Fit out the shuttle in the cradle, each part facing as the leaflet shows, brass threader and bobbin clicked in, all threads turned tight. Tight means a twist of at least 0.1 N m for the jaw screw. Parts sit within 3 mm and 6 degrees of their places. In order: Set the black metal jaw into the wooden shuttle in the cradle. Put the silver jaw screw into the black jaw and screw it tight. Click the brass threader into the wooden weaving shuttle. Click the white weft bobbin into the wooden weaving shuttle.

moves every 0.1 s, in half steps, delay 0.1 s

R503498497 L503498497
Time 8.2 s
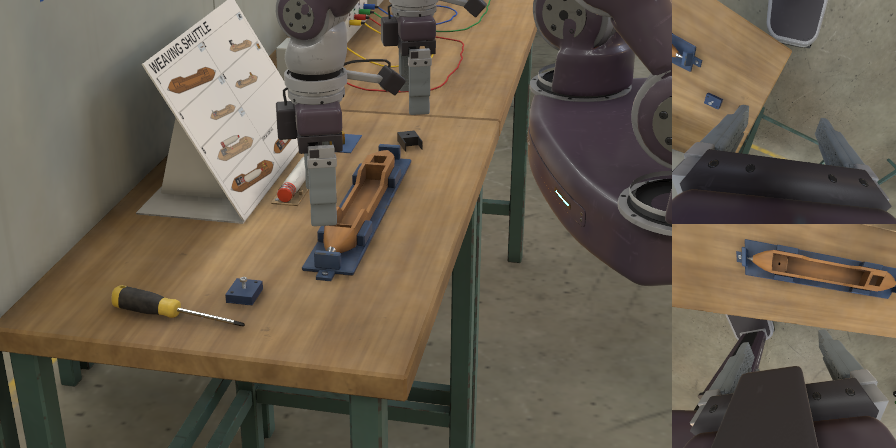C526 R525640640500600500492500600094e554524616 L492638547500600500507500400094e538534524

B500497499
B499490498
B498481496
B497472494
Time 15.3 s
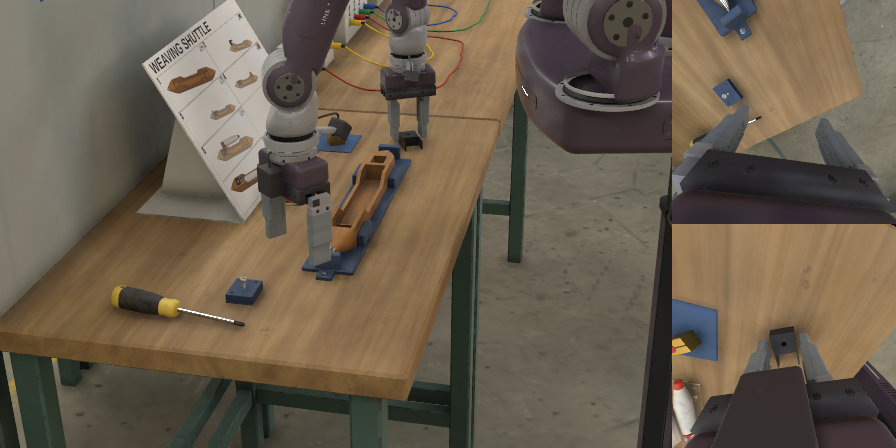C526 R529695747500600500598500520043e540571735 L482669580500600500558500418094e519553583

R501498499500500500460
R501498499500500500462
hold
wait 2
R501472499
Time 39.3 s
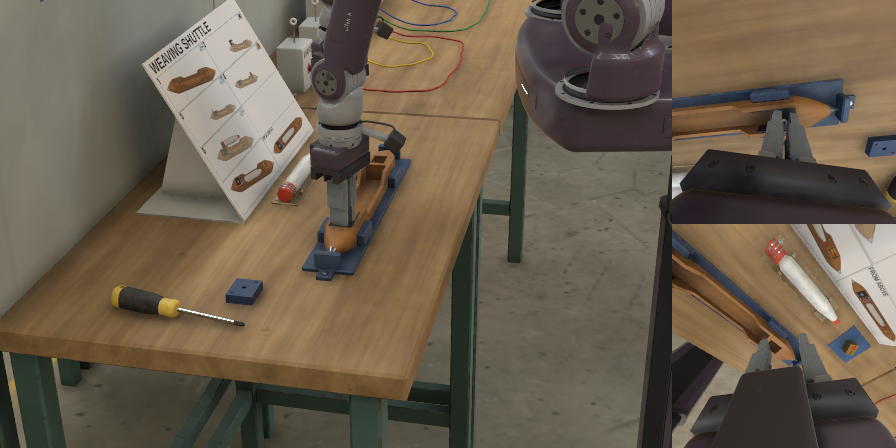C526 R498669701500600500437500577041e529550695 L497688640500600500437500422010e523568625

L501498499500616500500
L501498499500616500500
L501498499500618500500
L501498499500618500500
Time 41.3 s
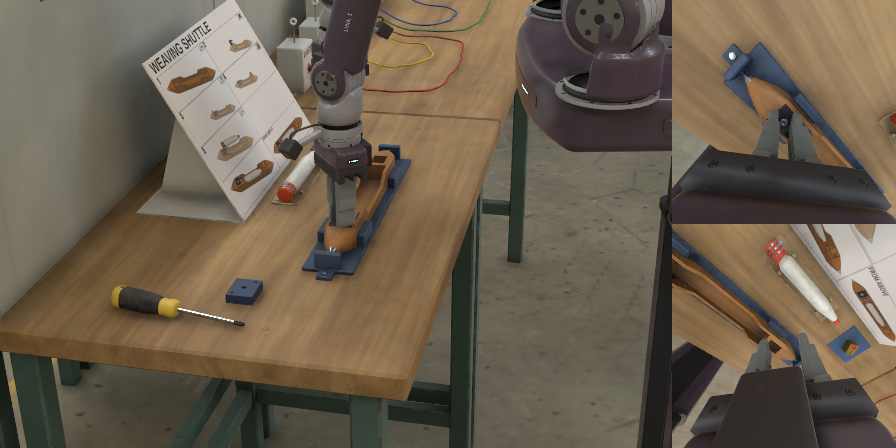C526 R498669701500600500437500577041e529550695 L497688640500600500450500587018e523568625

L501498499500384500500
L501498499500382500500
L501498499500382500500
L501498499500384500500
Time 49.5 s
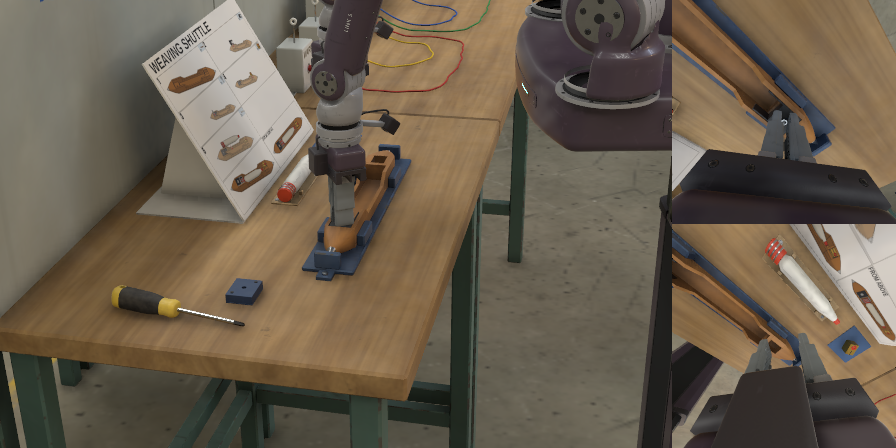C526 R498669701500600500437500577041e529550695 L497688640500600500521500402010e523568625

L501498499500618500500
L501498499500616500500
L501498499500616500500
L504498499500616500500
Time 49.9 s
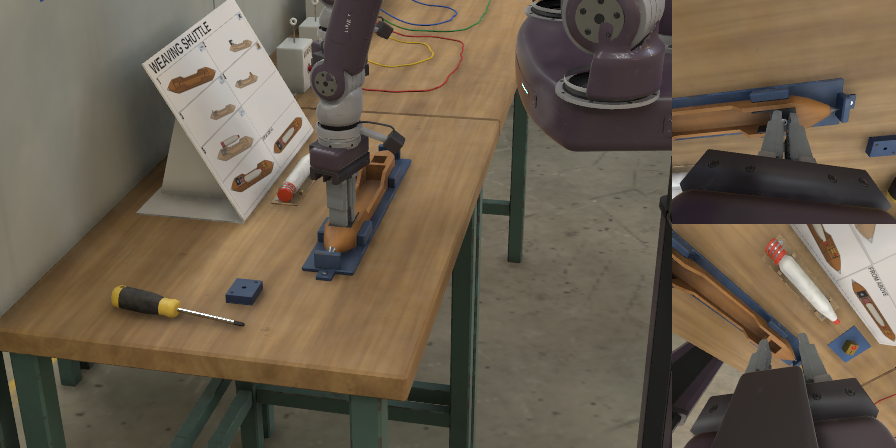C526 R498669701500600500437500577041e529550695 L497688640500600500437500422010e523568625

L504498499499616501500
L501498499499616501500
L501498499500618500500
L501498499500618500500
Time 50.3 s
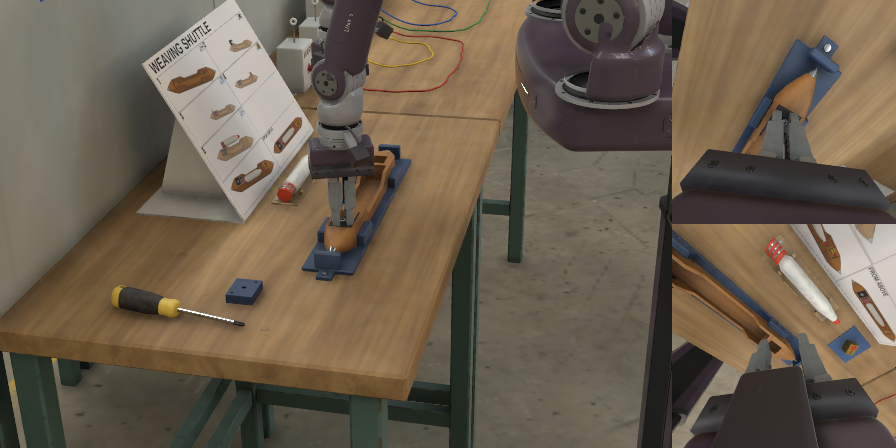C526 R498669701500600500437500577041e529550695 L497688640500600500400500500010e524568625

L501498499500616500500
L501498499500616500500
L501498499500616500500
L501498499500616500500
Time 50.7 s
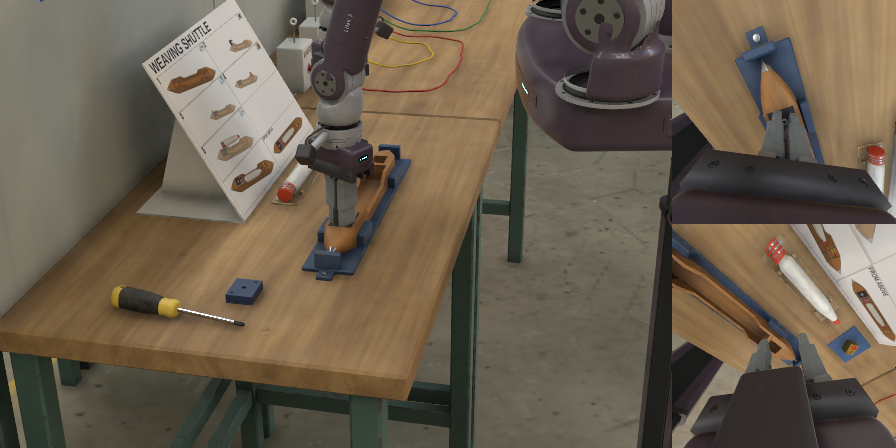C526 R498669701500600500437500577041e529550695 L497688640500600500438500578010e524568625

L503498497500618500500
L503498497500610500500
L503498497500566500500
L501498499500522500500
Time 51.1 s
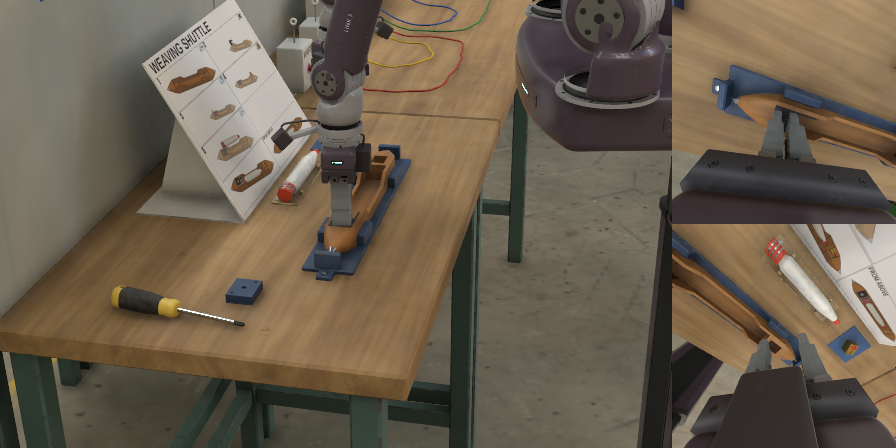C526 R498669701500600500437500577041e529550695 L497688640500600500520500598010e524568625

hold
hold
L501498499500450500510
Re501502499 L501498499500400500508e494498503
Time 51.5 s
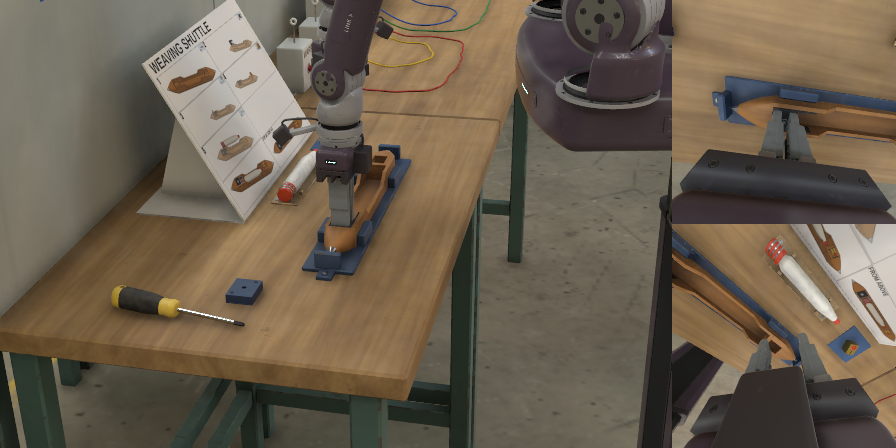C526 R498669701500600500437500577041e529550695 L497688640500600500530500596010e524568625

L501498499500384500500
L503498497500384500500
L503498497500384500500
L501498499500382500500
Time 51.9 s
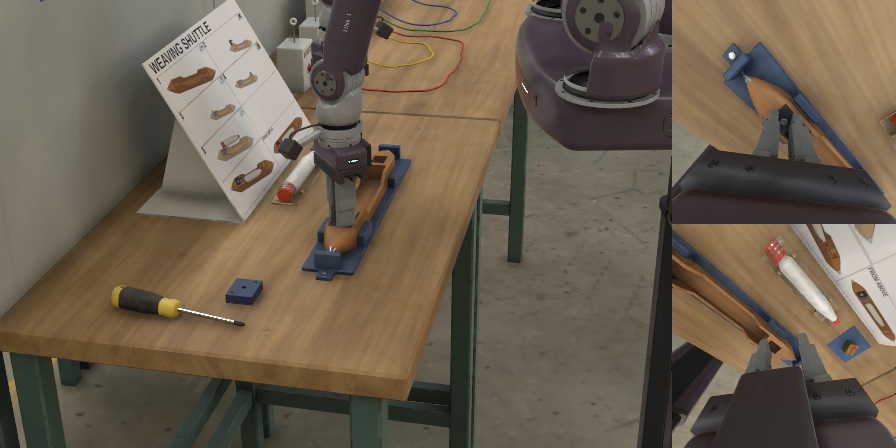C526 R498669701500600500437500577041e530550695 L497688640500600500451500587018e523568625

L503500500500382500500
L504500499499382501500
L501498499499384501500
L501498499500384500500
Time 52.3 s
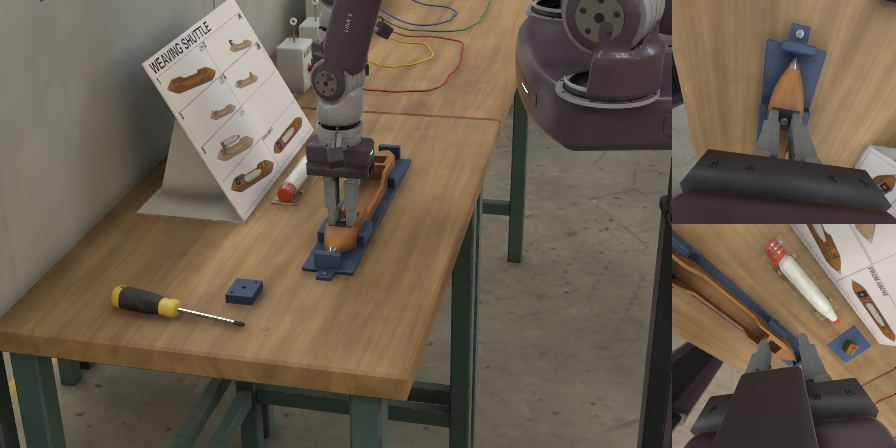C526 R498669701500600500437500577041e530550695 L497688640500600500401500515018e523568625

L501498499500382500500
L503498497500382500500
L503498497501384501500
L501498499501384501500
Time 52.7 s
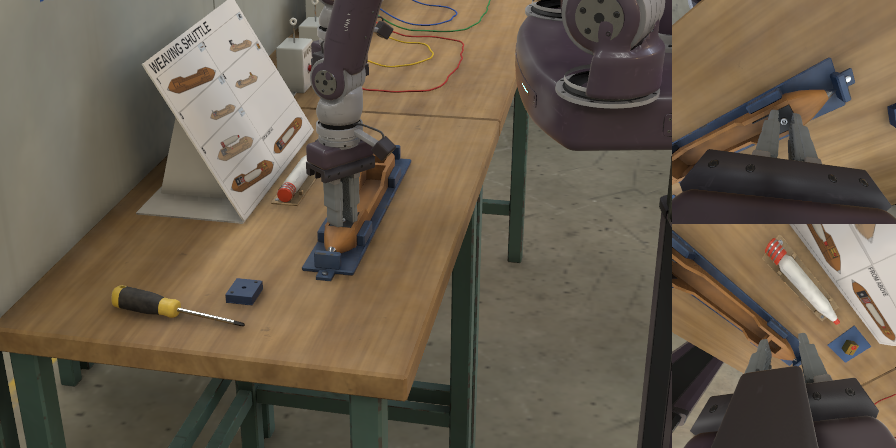C526 R498669701500600500437500577041e530550695 L497688640500600500426500432018e523568625

L501498499500382500500
L501498499500382500500
L501498499501384501500
L501498499501384501500
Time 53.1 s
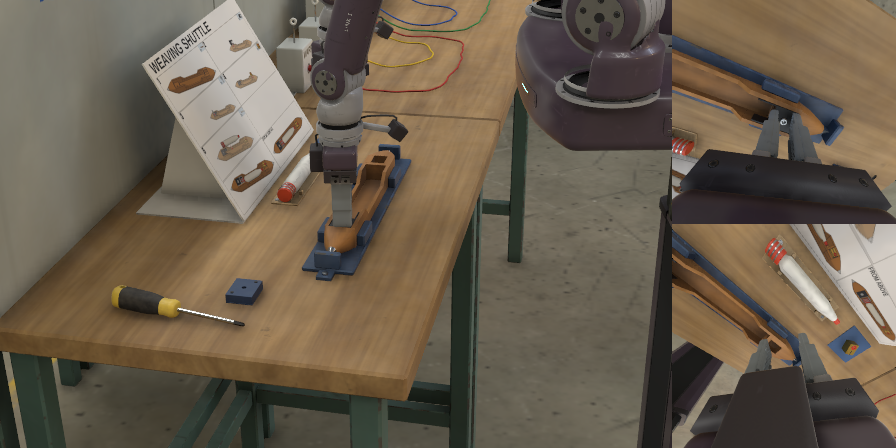C526 R498669701500600500437500577041e530550695 L497688640500600500507500400018e523568625

L501498499500382500500
L501498499500382500500
L501500499501384501500
L501500499501384501500
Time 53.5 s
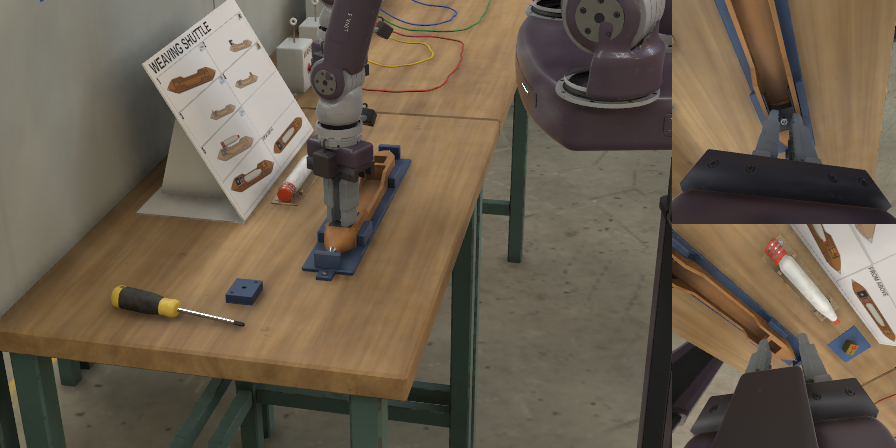C526 R498669701500600500437500577041e530550695 L497688640500600500582500443018e523568625

L503498497500384500500
L504498499500384500500
L503498500500382500500
L501498499500390500482
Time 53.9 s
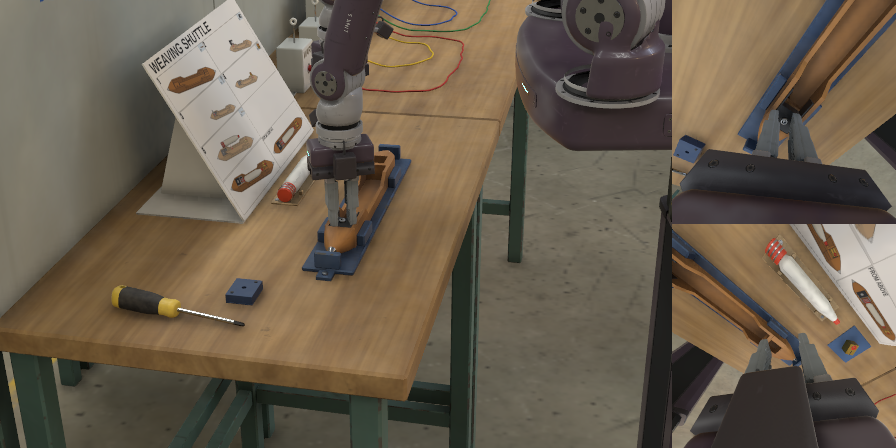C526 R498669701500600500437500577041e530550695 L497688640500600500596500529018e523568625

L501498499500434500500
L501498499499478501500
hold
L501498499501500501500
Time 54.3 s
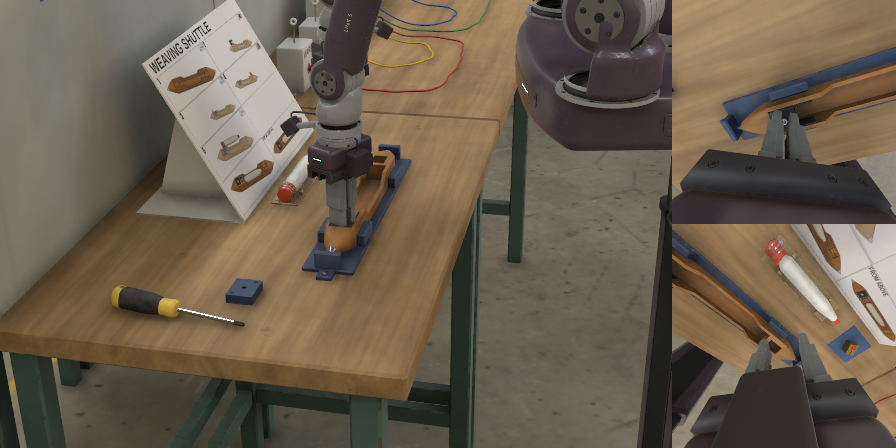C526 R498669701500600500437500577041e530550695 L497688640500600500568500573010e524568625

hold
hold
L501498499500550500500
L501498499500600500500
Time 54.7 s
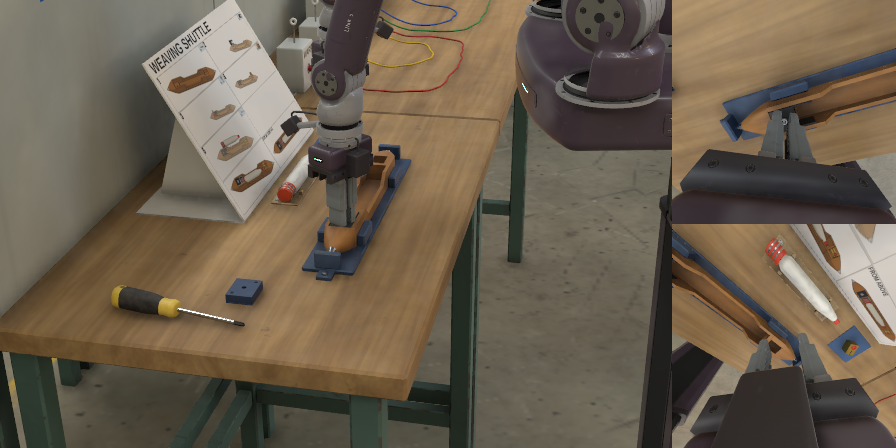C526 R498669701500600500437500577041e530550695 L497688640499600500568500573010e524568625

L501498499500616500500
L501498499500616500500
L501498499500618500500
L503498497500618500500
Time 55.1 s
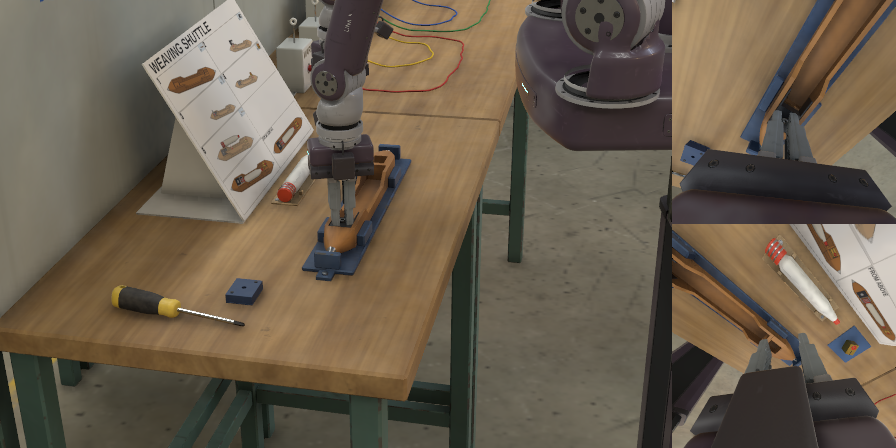C526 R498669701500600500437500577041e530550695 L497688640499600500600501500010e524568625

L503498497500616500500
L501498499500616500500
L501498499500618500500
L501498499500618500500
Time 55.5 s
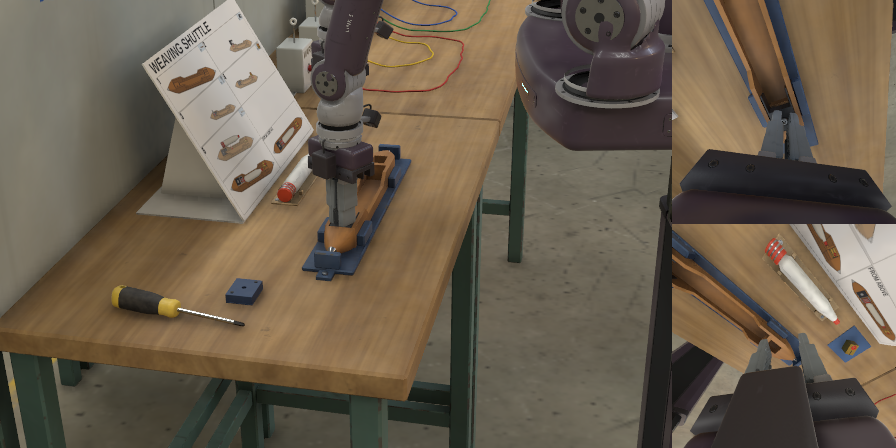C526 R498669701500600500437500577041e530550695 L497688640500600500562501422010e524568625

L501498499500616500500
Re501502499 L501500499500616500500e493498504
L501500499500616500500
L503500497500616500500
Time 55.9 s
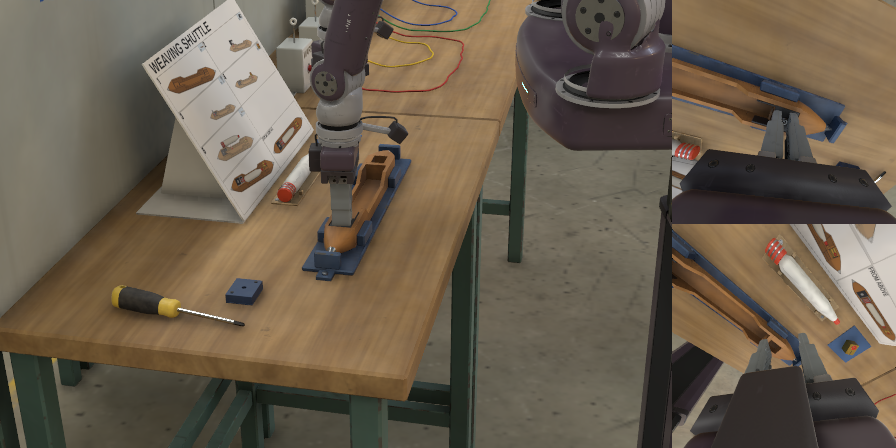C526 R498669701500600500437500577041e530550694 L497688640500600500477500403010e523568625

L503500497500618500500
L503500497500618500500
L503500497499616501500
L503500497499616501500
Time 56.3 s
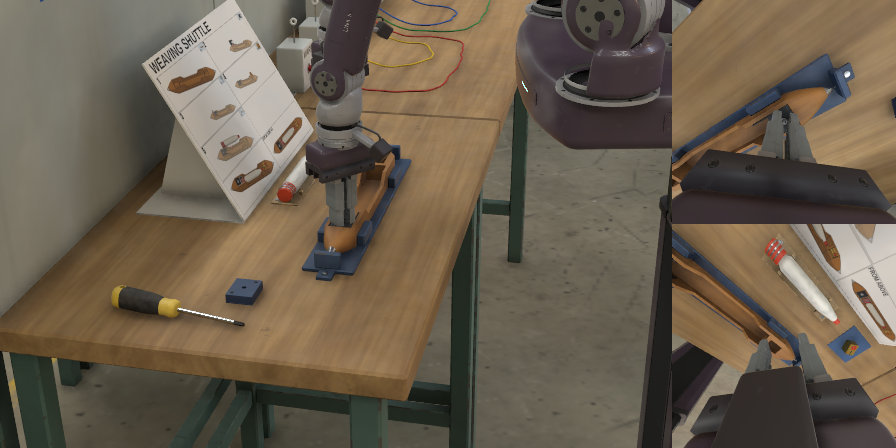C526 R498669701500600500437500577041e530551694 L497688640500600500410500457010e523568625

L503500497500618500500
L501500499500618500500
L501500499500618500500
L501500499500612500500
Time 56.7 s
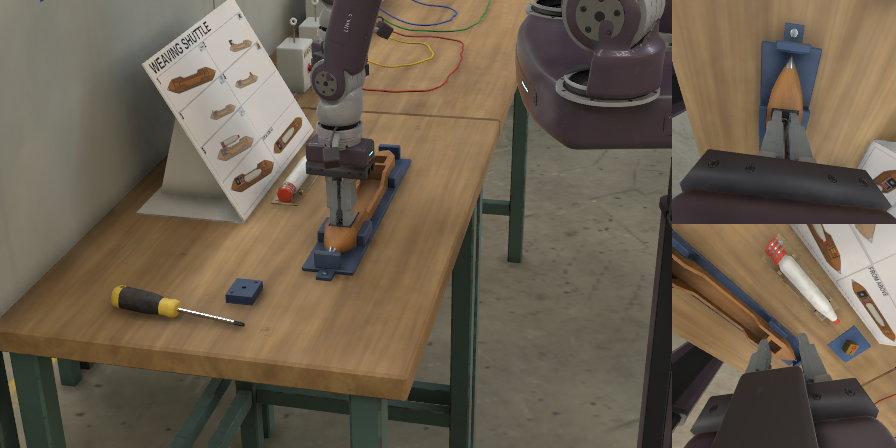C526 R498669701500600500437500577041e530551694 L497688640500600500410500543010e523568625

L503500497500584500500
L503500497500556500500
L501498499500474500500
hold
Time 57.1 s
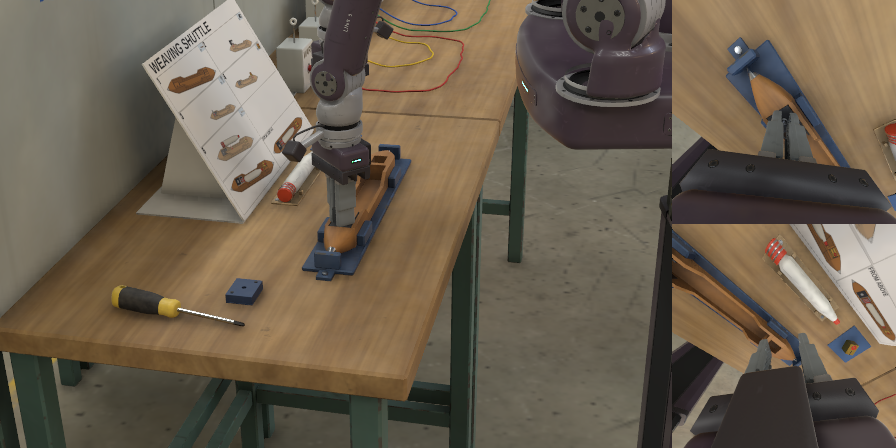C526 R498669701500600500437500577041e530551694 L497688640500600500454500589010e523568625

hold
hold
hold
L501498499500536500500
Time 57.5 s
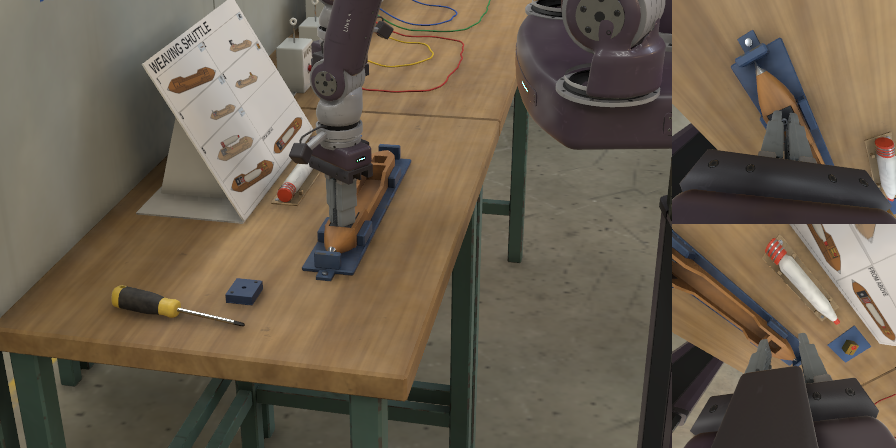C526 R498669701500600500437500577041e530551694 L497688640500600500438500578010e523568625

L501498499500572500500
L501498499500586500500
L501498499500588500500
L501498499500586500500
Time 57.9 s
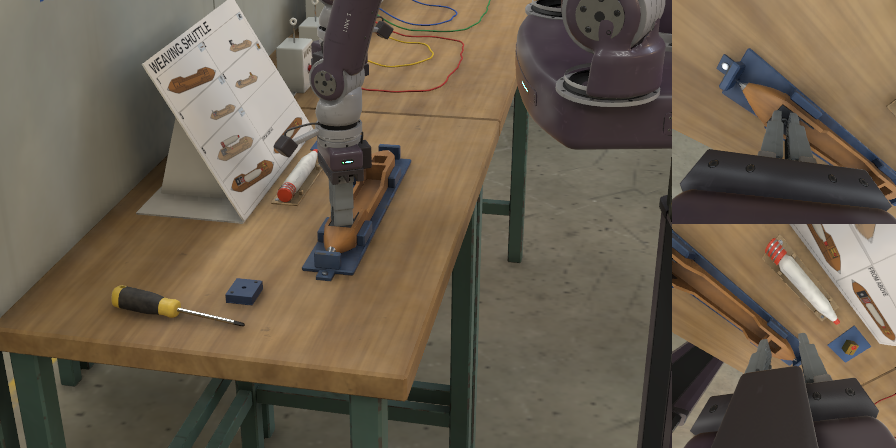C526 R498669701500600500437500577041e530551694 L497688640500600500485500599010e523568625

L501498499501580501500
L501498499501550501500
hold
L501498499500504500500
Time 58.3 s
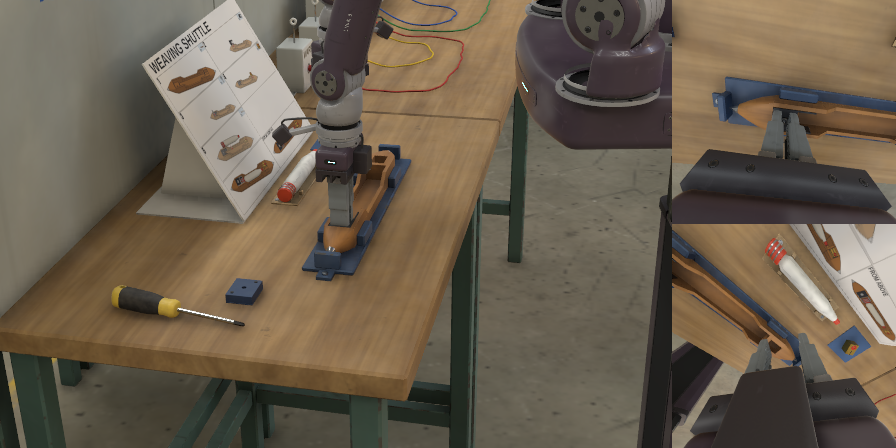C526 R498669701500600500437500577041e530551694 L497688640499600500530500595010e523568625

hold
L501498499500500500500
L501498499500500500510
L501498499500500500508
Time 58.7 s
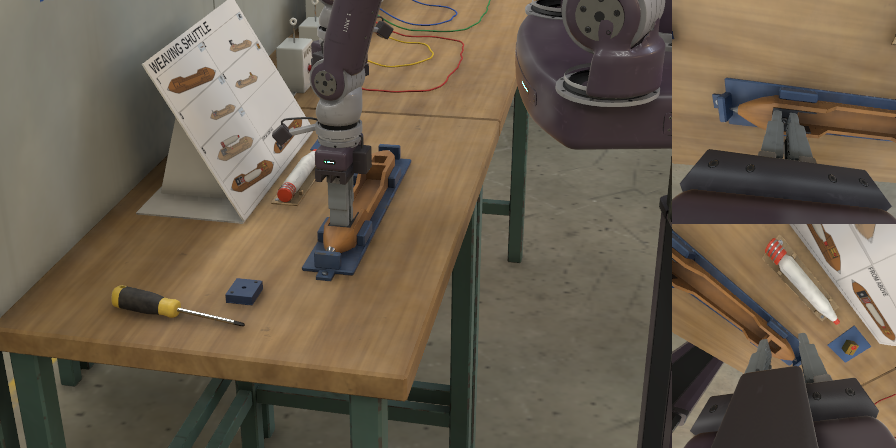C526 R498669701500600500437500577041e530551694 L497688640500600500531500595010e523568625

hold
hold
L504498499
hold
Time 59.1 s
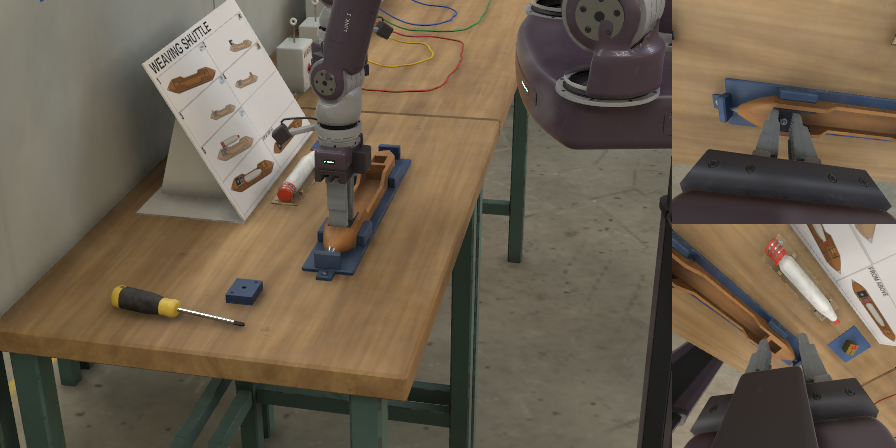C526 R498669701500600500437500577041e530551694 L497688640500600500531500595018e523568625

hold
hold
L501498499500450500500
L501498499500400500500
L501498499500384500500
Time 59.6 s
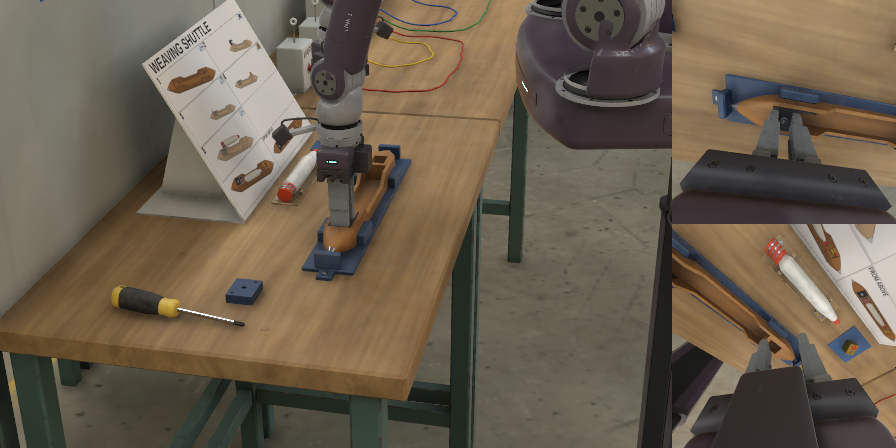C526 R498669701500600500437500577041e530551694 L497688641500600500517500599018e523568625

L501498499500384500500
L503498497500384500500
L503498497500386500500
L501498499500384500500
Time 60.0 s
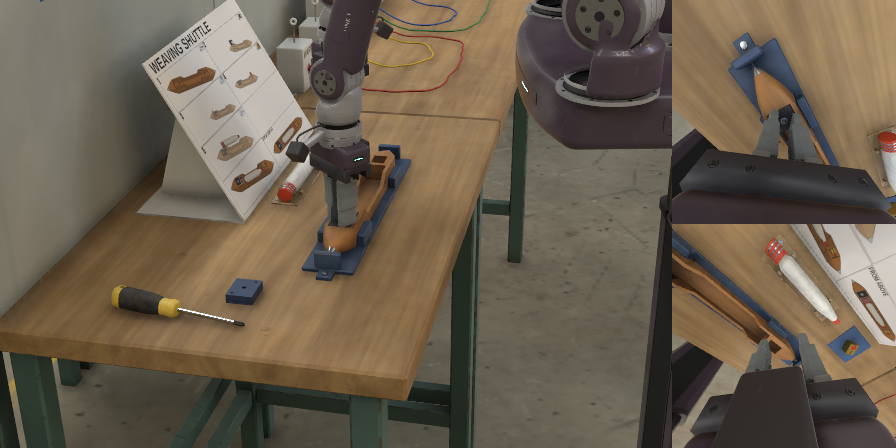C526 R498669701500600500437500577041e530551694 L497688640500600500434500575018e523568625

L501498499500384500500
L501500499500384500500
L501500499500392500482
L501498499500434500500
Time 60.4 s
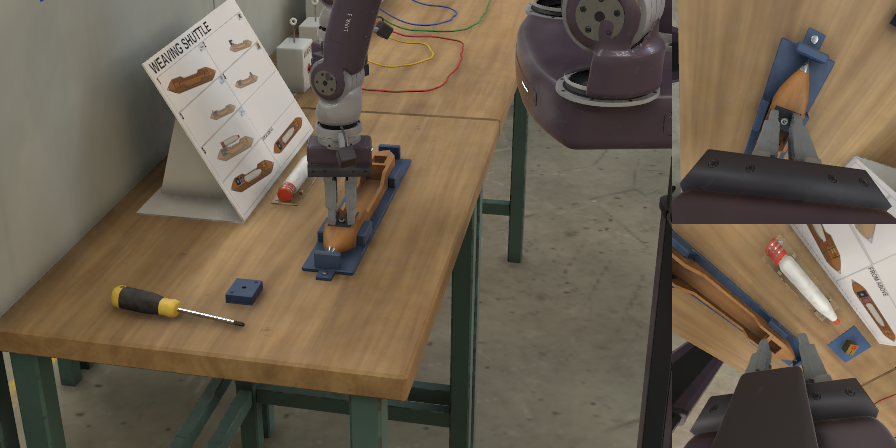C526 R498669701500600500437500577041e530551694 L497688640500600500400500496018e523568625

L503498497500478500500
hold
L501498499500508500500
L501498499500550500500
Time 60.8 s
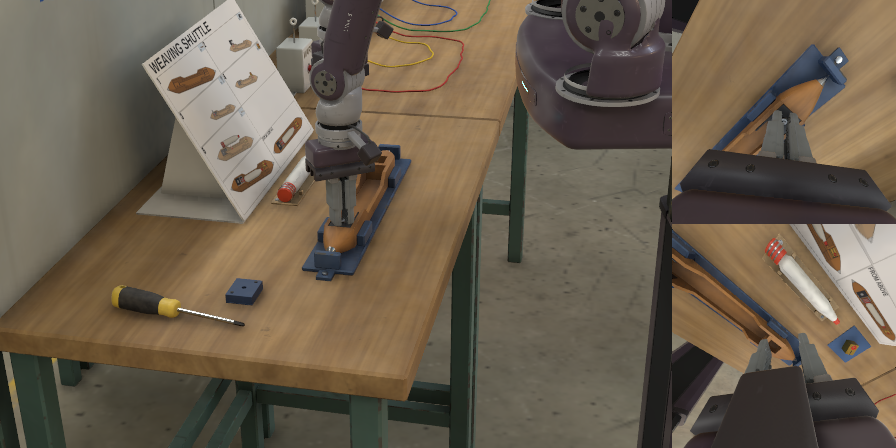C526 R498669701500600500437500577041e530551694 L497688640500600500406500467009e523568625

L501498499500594500500
L503498497500614500500
L503498497500616500500
L503498500500618500500
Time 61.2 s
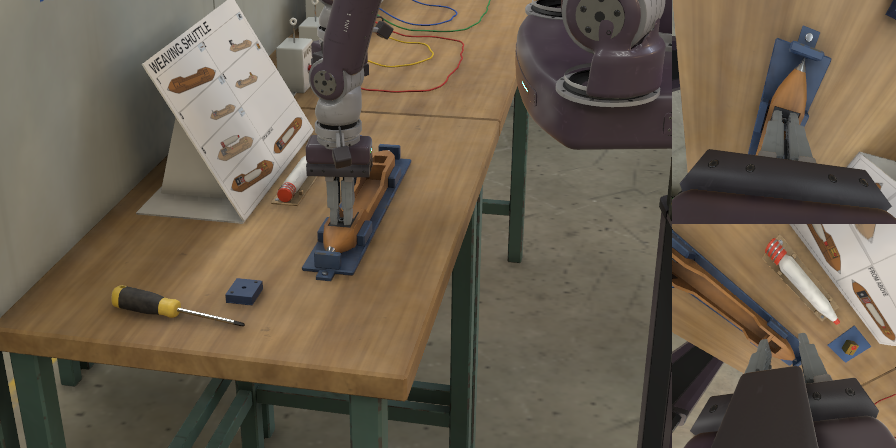C526 R498669701500600500437500577041e530551694 L497688640500600500403500525009e523568625

L503498500500618500500
L503498497501618501500
L503498497501618501500
L501498499500616500500
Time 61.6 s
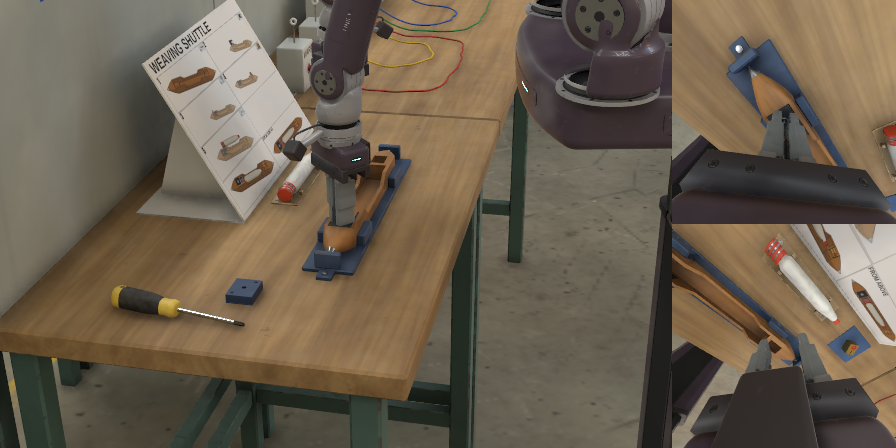C526 R498669701500600500437500577041e530551694 L497688640500600500459500591010e523568625

L501496499500608500500
L501496499500568500500
L501498499500524500500
hold
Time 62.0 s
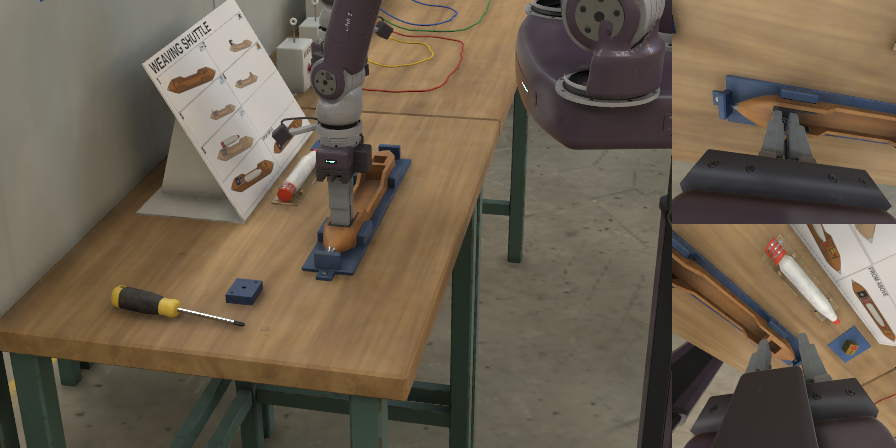C526 R498669701500600500437500577041e530551694 L497688640500600500530500595009e523568625

hold
L501498499500500500510
L501498499500500500509
hold
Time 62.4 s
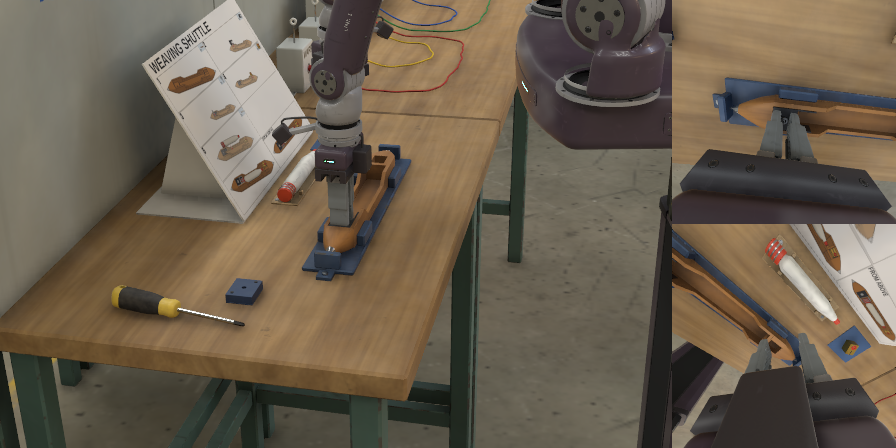C526 R498669701500600500437500577041e530551694 L497688640500600500532500595019e523568625

hold
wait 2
R500504523500506500500 L503476497
R501510551500514500503 L501454493500496500500
R499516578500520500500 L500442483500486500500
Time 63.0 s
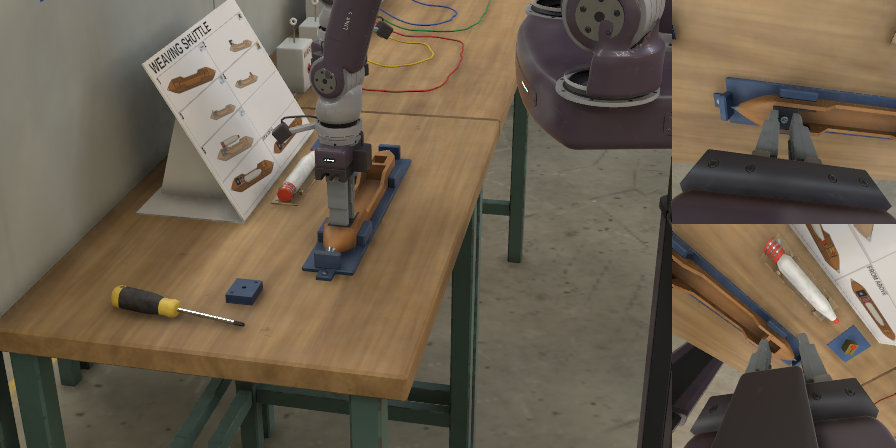C526 R498670703500600500438500578041e530551696 L497686640500600500532500595018e524566625

R497520595501526501503 L500440466500472500500
R497522606501530501500 L495450442500454500500
R497524612501530501500 L492464422500438500500
R496526610503528500500 L492476411499428499500
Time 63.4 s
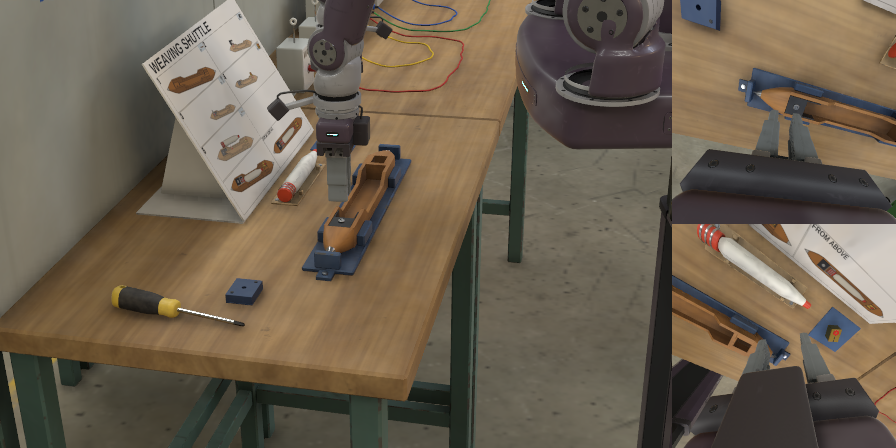C526 R497674723500600499454501589045e529557709 L496674633499600500511500599018e526556618

R498528599503526500503 L492484408500426497500
R499534575504520501500 L493486412499430499500
R501540548504514501500 L494488421499438499500
R500538523 L496490435499450499500
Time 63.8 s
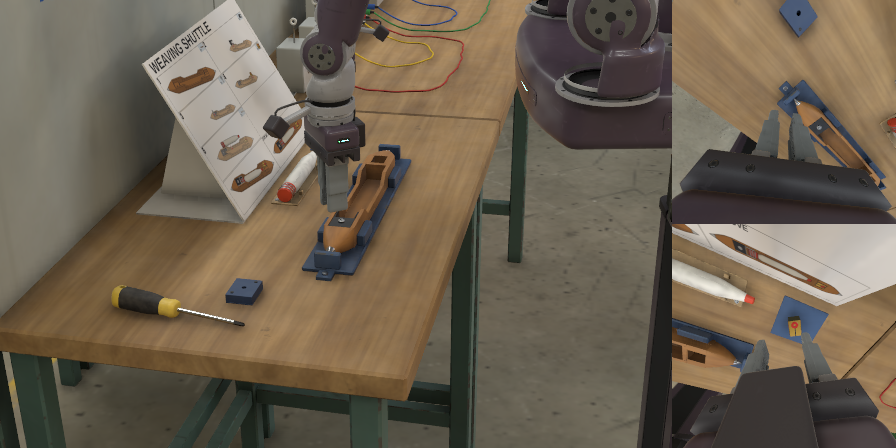C526 R496681744501600499471501596048e530567722 L494670614500600501459499591018e525551605

R500532506501502501500 L497492452499462501500
R501518499 L498496473499478501500
R501506499
hold
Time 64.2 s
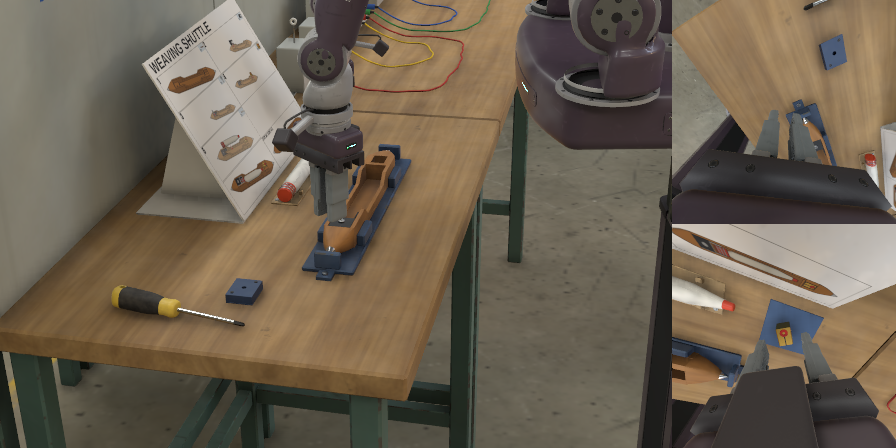C526 R496688747500600500474500597048e529574725 L493669604500600501434499575018e525549598

R501498499
hold
hold
hold
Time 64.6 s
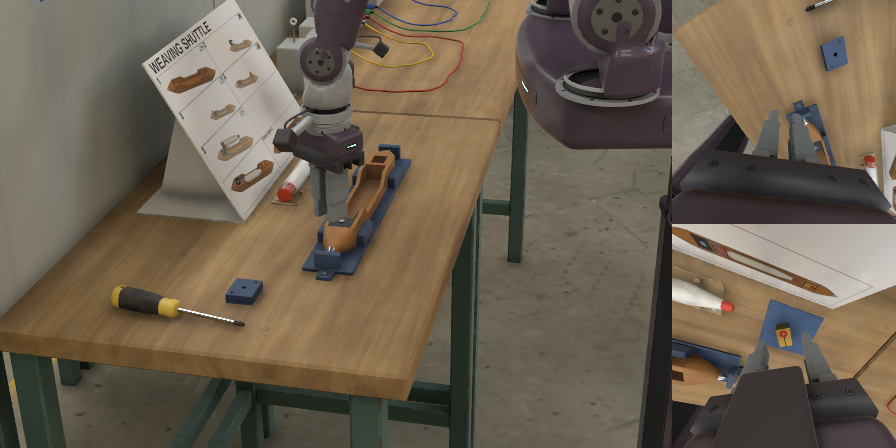C526 R496689748500600500474500597048e528574725 L493669604500600500434500575018e525549598

hold
R499506499500500500491
R497514500501500501483
R499516499
R500514497
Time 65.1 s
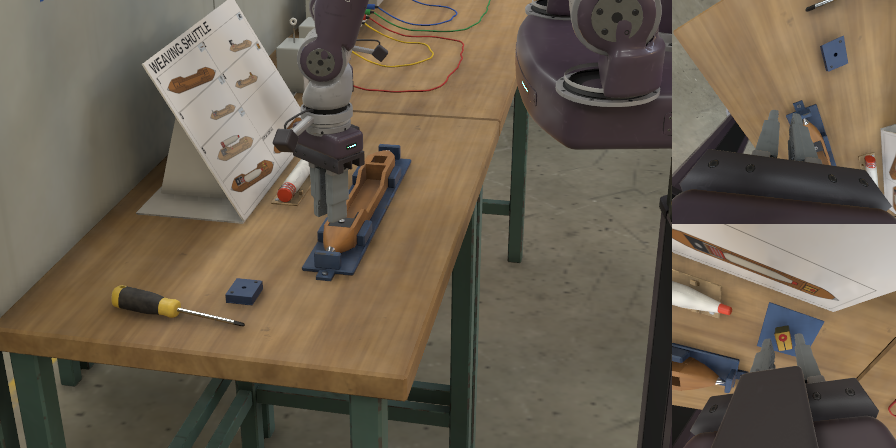C526 R495691748500600500474500597031e528576725 L493669604500600500434500575018e525549598

R501508499 L503498497
R501502499
R503500497
hold
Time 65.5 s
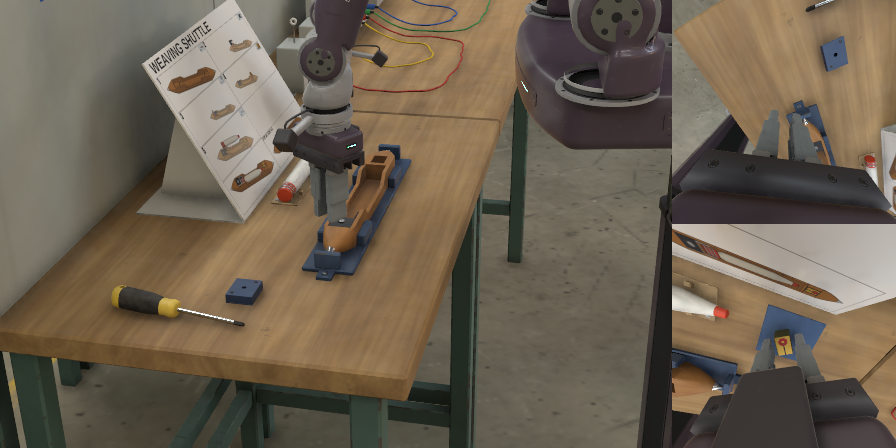C526 R495693748499600500474499597031e528578725 L493669604500600500434500575018e525549598

R503498497500500500469
hold
hold
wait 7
R503472497
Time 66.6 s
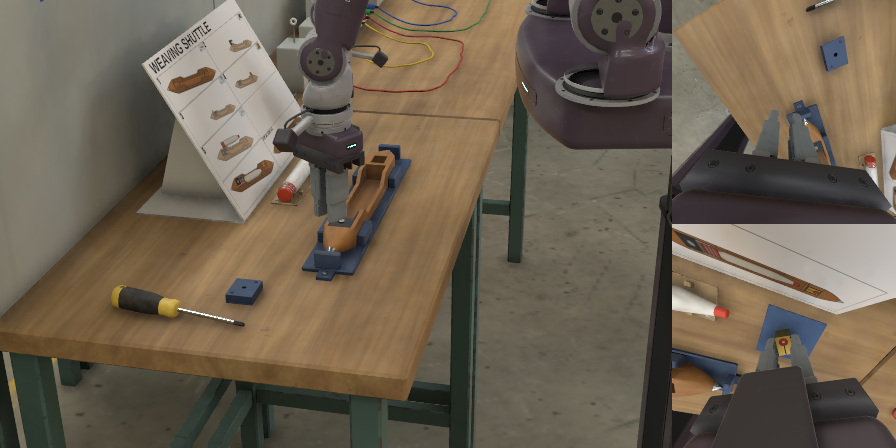C526 R495693748499600500474499597021e528578725 L493669604500600500434500575018e525549598

R503446494500504500500
R506426486500516500500
R511422474500532500500
R519438455499558499500
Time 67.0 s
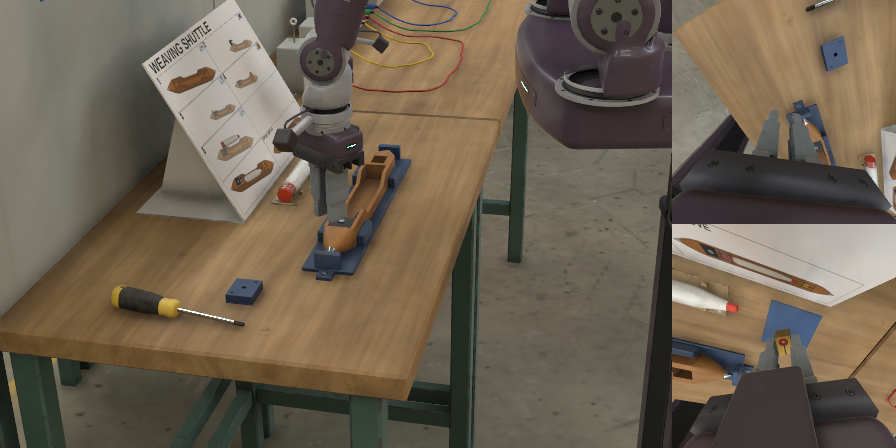C526 R495683746499600501479499598021e529569723 L493669604500600500434500575018e525549598

R526462436499580499500
R529482428499592499500
R530492426499596499500
R530496426500598500500
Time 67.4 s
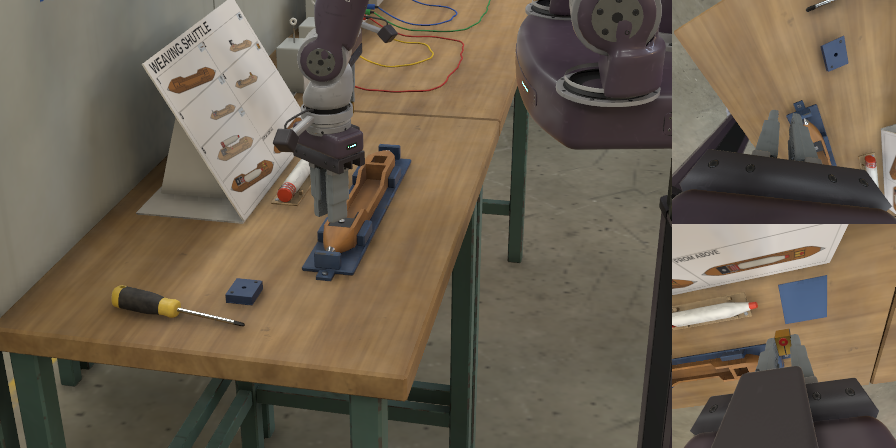C526 R500675734499600501534499594021e532558715 L493669604500600500434500575018e525549598

R532496425500598500500
R532498425500598500500
R532498425499596501500
R532500428499594501500
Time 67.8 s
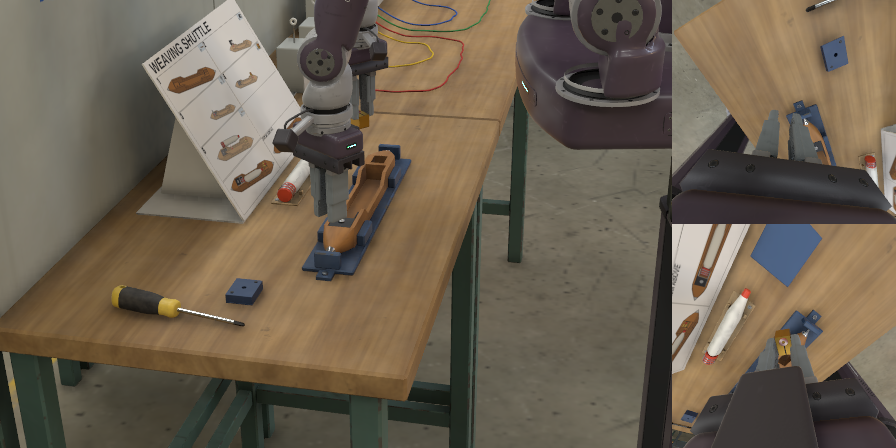C526 R507674718500600501589500546021e533553706 L493669604500600500434500575018e525549598

R529504433499588499500
R522514449499568499500
R514522466499544501500
R508522483499522501500
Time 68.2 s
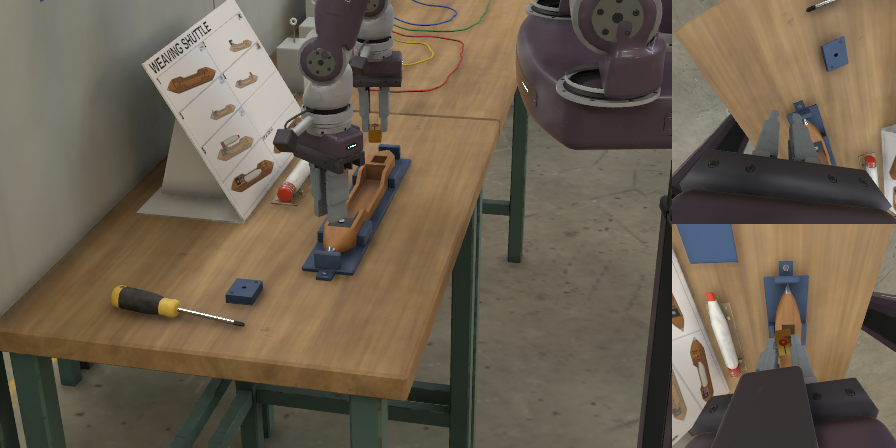C526 R512676704500600501599500485021e532552698 L493669604500600500434500575018e525549598

R504516496500508500500
R501510499
R501508499
hold
